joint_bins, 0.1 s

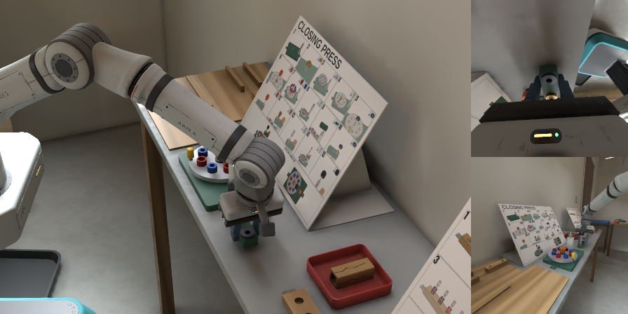R joints 24 52 65 14 77 -140, 658 -210 18, -12 32 -94, -94 -35 0, 33. Torso joints 383. Camera 666 -1383 991, -2 83 -56, 100 1 -2

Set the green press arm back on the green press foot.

128 125 126 128 133 129 0 128
